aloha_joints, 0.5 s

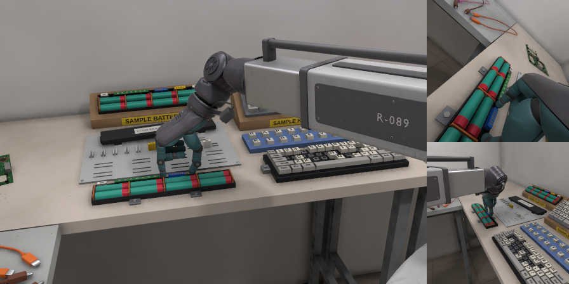R joints -9 84 123 35 -68 -72, 665 200 14, 2 -1 -100, 31 95 0, 25, tips 15 17 122, 15 78 123, 6 35 85, -8 31 78, -18 32 69. Torso joints 592. Base. Camera -117 513 494, 80 -41 -44, -47 -88 -4
[-0.150, 1.461, 0.123, 0.609, -1.194, -1.262, 0.27, 0.015, 0.017, 0.122, 0.015, 0.078, 0.123, 0.006, 0.035, 0.085, -0.008, 0.031, 0.078, -0.018, 0.032, 0.069, 0.592, 0.000, 0.000, 0.000]

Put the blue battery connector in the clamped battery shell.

[-0.146, 1.464, 0.121, 0.609, -1.199, -1.264, 0.27, 0.015, 0.017, 0.122, 0.015, 0.079, 0.123, 0.006, 0.036, 0.087, -0.009, 0.031, 0.077, -0.018, 0.032, 0.070, 0.592, 0.000, 0.000, 0.000]
